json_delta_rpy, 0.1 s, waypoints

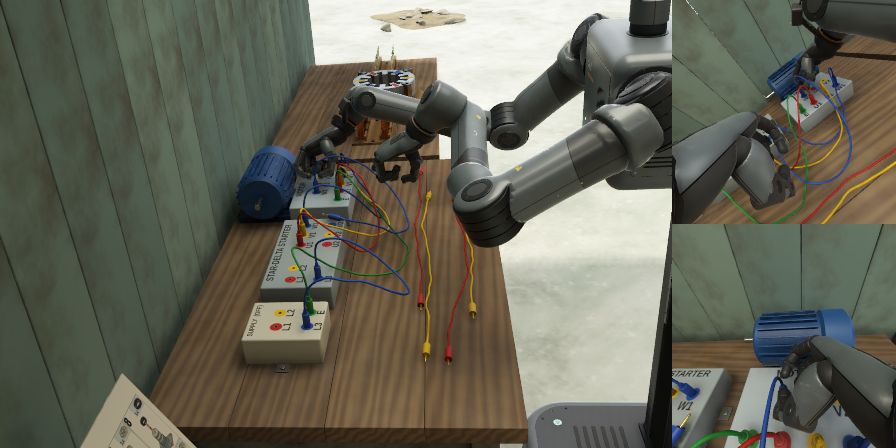R 715 -227 88, 4 65 -76, 97 -22 -14, 4, tips 17 32 107, 25 61 109, 6 44 75, -13 40 67. L 510 -90 136, -1 -10 -100, -99 12 0, 6, tips 17 -30 107, 25 -62 109, 6 -44 75, -13 -40 67. Base. Camera 405 1353 814, 15 -87 -47, -99 -12 -10

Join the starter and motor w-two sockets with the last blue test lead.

{"right": {"position": {"x": 0.0, "y": 0.3, "z": 0.5}, "grip": 0.05, "thumb": {"thumb_x": -0.4, "thumb_y": -0.1, "thumb_z": 0.5}, "index": {"index_x": 0.3, "index_y": 0.0, "index_z": 0.0}, "middle": {"middle_x": 0.0, "middle_y": 0.1, "middle_z": -1.1}, "ring": {"ring_x": -0.3, "ring_y": -0.4, "ring_z": -1.6}}, "left": {"position": {"x": -3.7, "y": -4.6, "z": -58.2}, "rotation": {"roll": 4.3, "pitch": -1.6, "yaw": -3.6}, "grip": 0.07, "thumb": {"thumb_x": 0.2, "thumb_y": 0.4, "thumb_z": -0.3}, "index": {"index_x": -0.4, "index_y": -0.3, "index_z": 0.1}, "middle": {"middle_x": 0.0, "middle_y": 0.1, "middle_z": 0.6}, "ring": {"ring_x": 0.0, "ring_y": -0.1, "ring_z": 0.3}}}
